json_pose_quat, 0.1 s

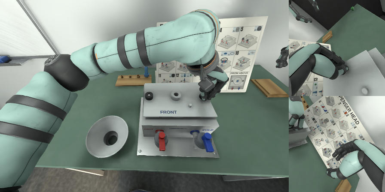R 530 -310 220, 0 0 -100, 91 42 0, 31, tips 13 17 104, 20 61 105, 6 61 105. L 502 -135 133, -1 0 -100, -38 92 0, 9, tips 23 -28 103, 22 -47 107, 5 -52 105. Base. Camera 261 11 386, 65 14 -75, 15 -99 -6
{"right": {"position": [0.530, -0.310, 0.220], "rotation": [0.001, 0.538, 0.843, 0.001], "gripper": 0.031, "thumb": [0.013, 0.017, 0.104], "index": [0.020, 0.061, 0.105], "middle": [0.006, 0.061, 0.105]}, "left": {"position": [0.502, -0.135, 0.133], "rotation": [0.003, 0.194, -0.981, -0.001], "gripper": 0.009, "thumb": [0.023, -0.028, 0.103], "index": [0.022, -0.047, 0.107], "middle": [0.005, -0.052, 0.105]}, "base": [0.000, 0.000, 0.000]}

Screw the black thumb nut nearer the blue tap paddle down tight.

{"right": {"position": [0.530, -0.310, 0.221], "thumb": [0.013, 0.018, 0.104]}, "left": {"position": [0.504, -0.132, 0.133], "rotation": [0.001, 0.175, -0.984, 0.000], "gripper": 0.000, "thumb": [0.015, -0.053, 0.092], "index": [0.015, -0.027, 0.097], "middle": [0.005, -0.039, 0.098]}}
